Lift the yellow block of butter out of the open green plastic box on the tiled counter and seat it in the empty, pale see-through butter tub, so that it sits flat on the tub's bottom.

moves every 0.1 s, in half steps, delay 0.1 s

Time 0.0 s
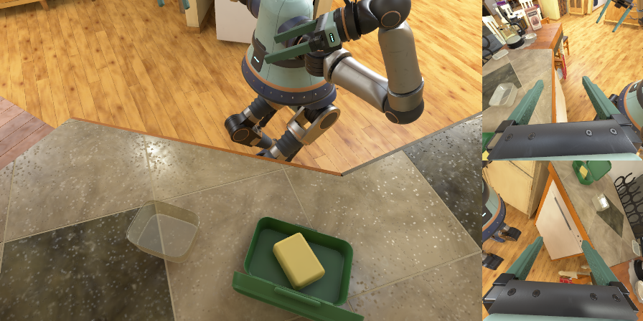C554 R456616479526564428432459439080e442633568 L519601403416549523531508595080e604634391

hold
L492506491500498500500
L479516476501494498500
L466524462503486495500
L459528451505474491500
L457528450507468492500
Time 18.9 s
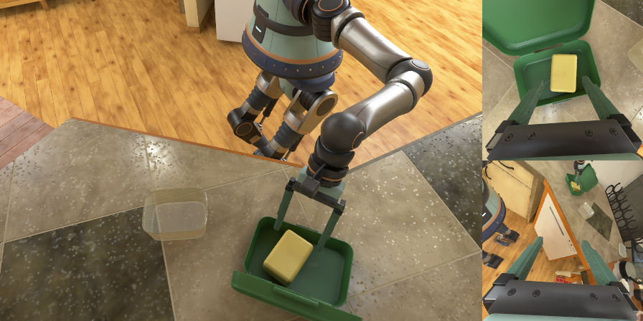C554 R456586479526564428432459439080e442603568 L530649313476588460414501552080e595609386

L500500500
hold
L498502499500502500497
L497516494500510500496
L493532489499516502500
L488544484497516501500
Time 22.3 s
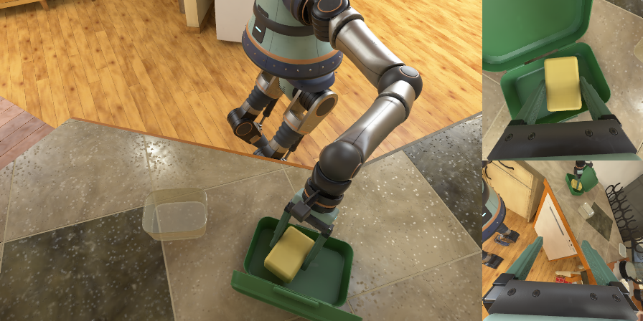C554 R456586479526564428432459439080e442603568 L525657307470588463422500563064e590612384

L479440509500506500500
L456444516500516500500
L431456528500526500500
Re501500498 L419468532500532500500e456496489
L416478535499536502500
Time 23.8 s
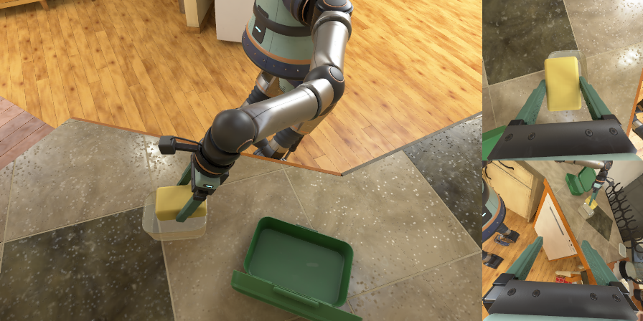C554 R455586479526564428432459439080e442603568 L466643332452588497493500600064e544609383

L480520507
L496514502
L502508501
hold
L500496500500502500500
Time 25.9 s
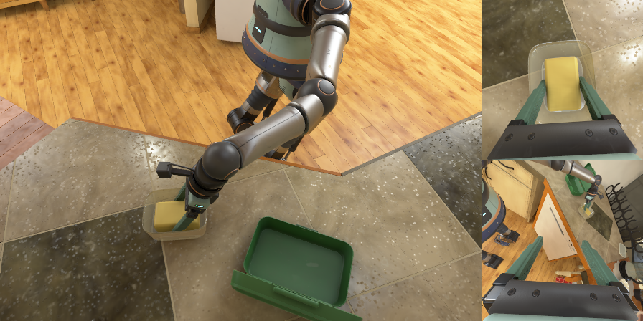C554 R456586479526564428432459439080e442603568 L464664333452588497495500600064e545619383

L501502498500500500505
hold
L500502500
hold
L500496500
L500488500
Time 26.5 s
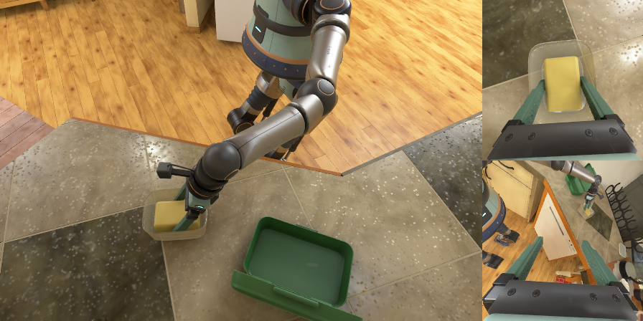C554 R456586479526564428432459439080e442603568 L464664333452588497495500600069e545619383

L500474500
L500460500
L501442503
L502430504
L509422512
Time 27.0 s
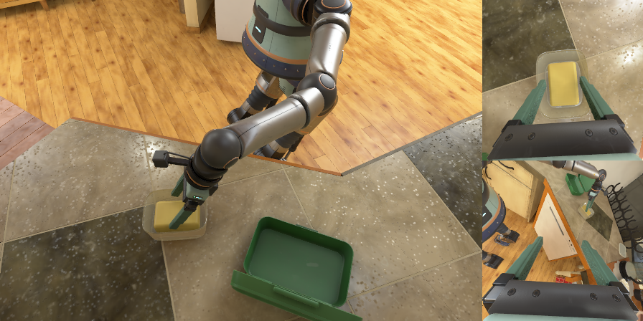C554 R456586479526564428432459439080e442603568 L464651333452588497495500600069e544613382

L516420521500500500511
L523432529
L526446531
L520464525
L514478520
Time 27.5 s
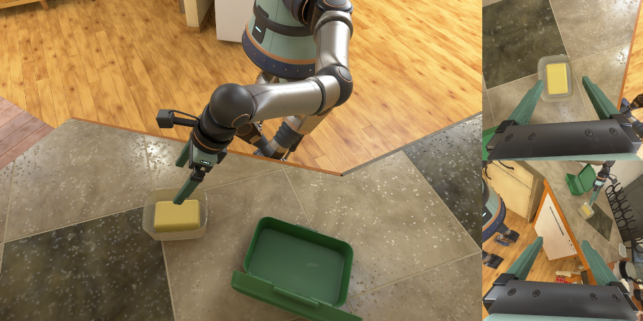C554 R456586479526564428432459439080e442603568 L470634340452588497494501600080e552609381

L507490511
hold
hold
hold
hold
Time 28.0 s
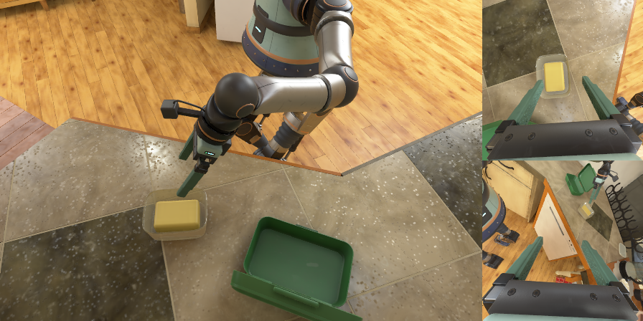C554 R456586479526564428432459439080e442603568 L471633341452588497495500600080e554609380

hold
hold
hold
hold
hold
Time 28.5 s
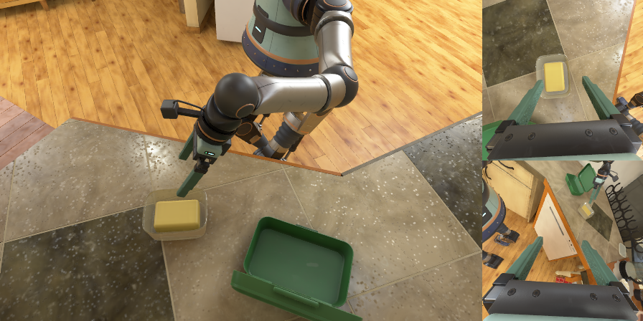C554 R456586479526564428432459439080e442603568 L471633341452588497495500600080e554609380

done
